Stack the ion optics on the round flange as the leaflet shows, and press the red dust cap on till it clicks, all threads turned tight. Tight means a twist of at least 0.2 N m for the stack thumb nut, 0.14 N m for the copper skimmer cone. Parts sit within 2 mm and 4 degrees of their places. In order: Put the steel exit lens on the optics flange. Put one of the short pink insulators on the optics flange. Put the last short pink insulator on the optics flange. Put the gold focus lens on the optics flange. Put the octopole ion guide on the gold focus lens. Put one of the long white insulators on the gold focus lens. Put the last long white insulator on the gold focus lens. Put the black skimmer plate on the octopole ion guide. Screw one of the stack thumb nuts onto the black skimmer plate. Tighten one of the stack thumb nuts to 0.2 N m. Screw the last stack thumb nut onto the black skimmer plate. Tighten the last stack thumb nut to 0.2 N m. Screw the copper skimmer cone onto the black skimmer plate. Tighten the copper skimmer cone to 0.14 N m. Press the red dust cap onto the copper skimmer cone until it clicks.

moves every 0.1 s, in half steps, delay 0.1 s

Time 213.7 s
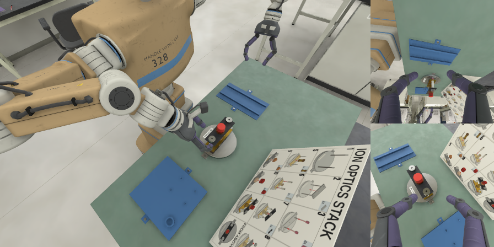C558 R511618313557581514524500403060t500461646i500538647e419552287 L571623407477586455589500455060t500539646i500462646e571558492

hold
hold
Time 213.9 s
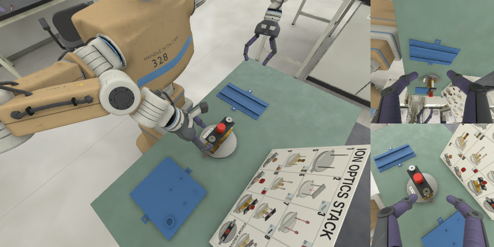C558 R511618313557581514524500403060t500461646i500538647e419552287 L571623407477586455589500455060t500539646i500462646e571558492

done
